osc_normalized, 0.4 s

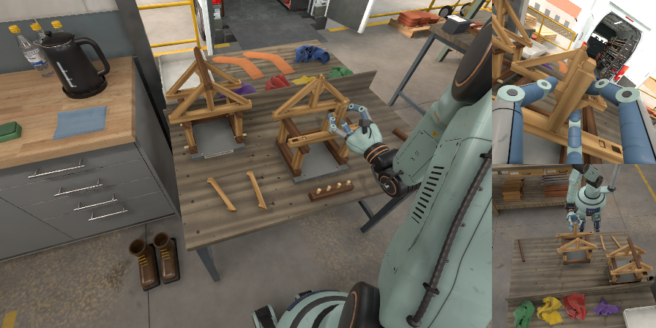R 471 -247 1067, 100 5 -1, 5 -100 -5, 38, tips 0 -33 147, 19 12 145, -21 14 145. Base. Head -17 53. Camera 43 188 1526, 58 -18 -80, -30 -96 0

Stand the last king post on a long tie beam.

[0.000, 0.000, 0.000, 0.000, 0.000, 0.000, 0.40, 0.000, -0.139, 0.044, 0.009, 0.069, 0.015, -0.045, 0.093, 0.026, 0.000, 0.000, 0.000, 0.000, 0.000]
